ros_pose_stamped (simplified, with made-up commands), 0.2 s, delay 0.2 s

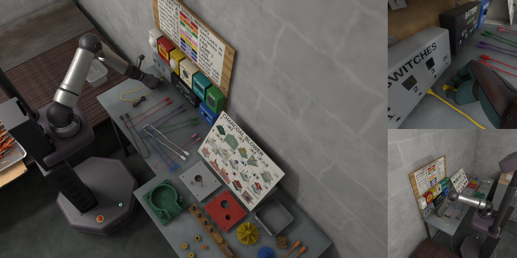R 658 111 13, 60 15 -79, 23 -97 0, 0, tips 17 36 124, 18 57 125, 7 44 67, -10 40 59, -21 40 54. Base. Camera 27 -1000 1634, 32 39 -87, 79 -61 1
pose: {position: {x: 0.6577, y: 0.1113, z: 0.0133}, orientation: {x: -0.939, y: -0.110, z: -0.324, w: 0.040}}
gripper: {position: 0.0000}
thumb: {thumb_x: 0.0167, thumb_y: 0.0360, thumb_z: 0.1241}
index: {index_x: 0.0176, index_y: 0.0569, index_z: 0.1253}
middle: {middle_x: 0.0066, middle_y: 0.0438, middle_z: 0.0666}
ring: {ring_x: -0.0097, ring_y: 0.0397, ring_z: 0.0594}
little: {little_x: -0.0212, little_y: 0.0397, little_z: 0.0537}
base: {forward: 0.0000, left: 0.0000, turn_left: 0.000}

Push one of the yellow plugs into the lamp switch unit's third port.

pose: {position: {x: 0.6549, y: 0.1118, z: 0.0298}, orientation: {x: -0.939, y: -0.106, z: -0.324, w: 0.043}}
thumb: {thumb_x: 0.0183, thumb_y: 0.0592, thumb_z: 0.1147}
index: {index_x: 0.0204, index_y: 0.0346, index_z: 0.1149}
middle: {middle_x: 0.0066, middle_y: 0.0438, middle_z: 0.0641}
ring: {ring_x: -0.0097, ring_y: 0.0411, ring_z: 0.0566}
little: {little_x: -0.0212, little_y: 0.0406, little_z: 0.0520}
base: {forward: -0.0001, left: -0.0001, turn_left: 0.000}
